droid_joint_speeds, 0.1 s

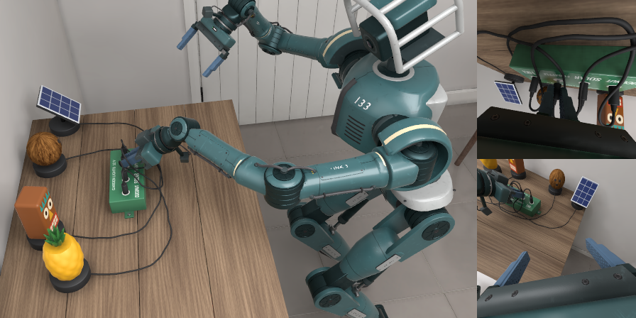R joints 63 53 -23 117 -114 97 -1, 508 -276 1047, 71 18 -68, 53 -78 34, 110. L joints 88 8 -88 60 -130 49 -131, 720 -22 912, 77 -23 -59, 30 95 2, 13. Torso joints 267. Base. Camera 573 1009 1847, -11 -72 -68, -99 15 -1

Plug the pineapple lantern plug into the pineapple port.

[0.00, 0.00, 0.00, -0.01, 0.00, 0.00, 0.00, 0.00, -0.06, -0.01, -0.03, -0.02, -0.05, -0.05, 0.04, 1.00, -0.001, 0.000, 0.000, 0.00]
